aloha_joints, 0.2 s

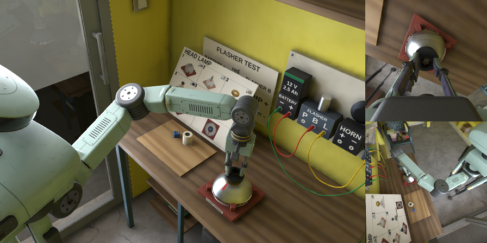R joints -3 110 85 82 71 98 86, 651 -365 135, 0 0 -100, 23 -97 0, 32. Torso joints 575. Base. Camera -96 -630 965, 65 42 -63, 55 -84 1
[-0.048, 1.926, 1.483, 1.428, 1.232, 1.704, 1.495, 0.26, 0.575, 0.000, 0.000, 0.000]

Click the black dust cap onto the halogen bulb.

[-0.052, 1.918, 1.489, 1.440, 1.238, 1.693, 1.490, 0.00, 0.575, 0.000, 0.000, 0.000]
